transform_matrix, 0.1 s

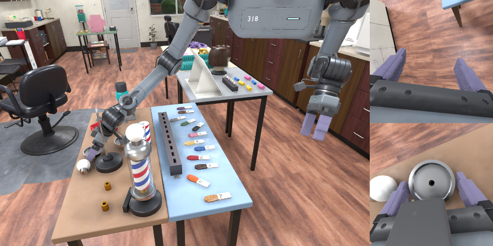R 284 -707 30, 11 -57 -82, -98 -20 0, 94. L 326 137 243, 42 -20 -88, -90 -5 -42, 94. Camera 1006 -120 641, -85 -19 -50, -21 98 -2
right matrix: 0.164 -0.980 0.113 0.284 -0.800 -0.199 -0.566 -0.707 0.577 0.002 -0.817 0.030; gripper: 0.094
left matrix: -0.042 -0.904 0.425 0.326 -0.979 -0.048 -0.198 0.137 0.200 -0.424 -0.883 0.243; gripper: 0.094

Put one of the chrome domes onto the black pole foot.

right matrix: 0.164 -0.980 0.114 0.283 -0.800 -0.200 -0.565 -0.707 0.577 0.001 -0.817 0.025
left matrix: -0.041 -0.905 0.424 0.326 -0.979 -0.048 -0.198 0.137 0.200 -0.423 -0.884 0.242
